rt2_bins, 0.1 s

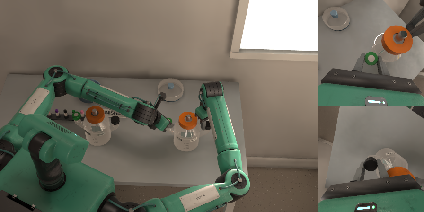R 692 -259 133, 0 -1 -100, -88 48 0, 35. L 624 -107 133, 58 -22 -79, -36 -93 0, 36. Base. Camera -417 -600 1641, 56 29 -77, 47 -88 1

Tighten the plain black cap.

0 128 128 128 128 128 128 253 128 128 128 128 129 128 180 128 128 128
